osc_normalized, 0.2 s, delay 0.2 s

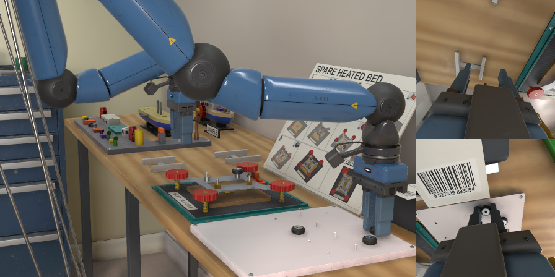R 597 -393 15, 1 0 -100, 0 -100 0, 24. L 447 226 75, 0 1 -100, -1 -100 -1, 64. Base. Camera -97 -1289 405, 37 91 -20, 93 -38 0

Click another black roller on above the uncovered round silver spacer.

[0.003, -0.001, 0.036, 0.000, 0.000, 0.000, 1.00, 0.000, 0.000, 0.000, 0.000, 0.000, 0.000, -0.35, 0.000, 0.000, 0.000]
